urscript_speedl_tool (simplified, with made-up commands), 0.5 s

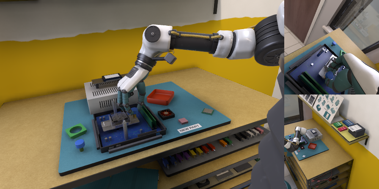R -47 286 508, 0 100 1, -86 1 -52, 17, tips 16 30 124, 24 62 125, 6 62 125, -10 42 56, -22 42 51. Base. Camera 356, -3 42 91, 100 7 0

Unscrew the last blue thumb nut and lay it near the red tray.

speedl(in_tool([0.001, 0.000, 0.000, 0.00, 0.00, -1.80]), a=5)
rq_move(249)
set_thumb([0.000, 0.000, 0.000])
set_index([0.000, 0.000, 0.000])
set_middle([0.000, 0.000, 0.000])
set_ring([0.000, 0.000, 0.000])
set_little([0.000, 0.000, 0.000])
set_base([0.000, 0.000, 0.000])
